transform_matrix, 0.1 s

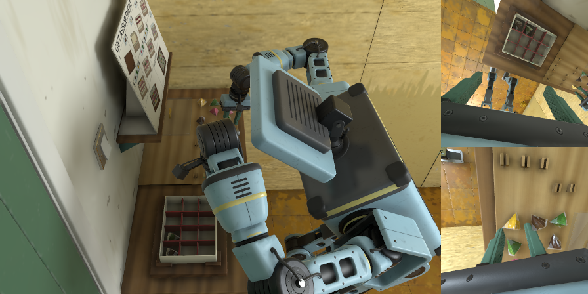R 360 -462 60, 21 5 -98, 96 19 21, 36. L 452 112 371, 3 -16 -99, 11 -98 16, 110. Camera 473 722 1150, -4 -69 -72, -100 7 -1
right matrix: -0.196 0.958 0.208 0.360 0.981 0.190 0.049 -0.462 0.008 0.214 -0.977 0.060; gripper: 0.036
left matrix: 0.993 0.111 0.034 0.452 0.115 -0.980 -0.159 0.112 0.015 0.162 -0.987 0.371; gripper: 0.110

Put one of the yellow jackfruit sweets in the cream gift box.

right matrix: -0.191 0.959 0.209 0.361 0.982 0.185 0.047 -0.462 0.007 0.214 -0.977 0.059
left matrix: 0.993 0.112 0.034 0.451 0.116 -0.980 -0.159 0.112 0.015 0.162 -0.987 0.371
